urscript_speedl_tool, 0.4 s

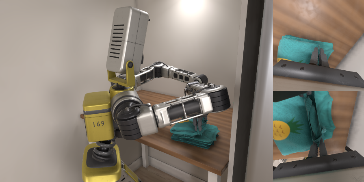R 275 534 984, 12 99 -4, 87 -13 -48, 8. L 339 535 1103, 11 99 -6, 87 -13 -48, 7. Base. Camera 1424, -2 31 95, 100 6 0

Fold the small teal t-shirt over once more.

speedl(in_tool([-0.001, 0.021, 0.035, 0.08, -0.01, 0.00]), a=5) # right
rq_move(244) # right
speedl(in_tool([0.000, 0.023, 0.020, 0.09, -0.01, -0.01]), a=5) # left
rq_move(238) # left
set_base([0.000, 0.000, 0.000])
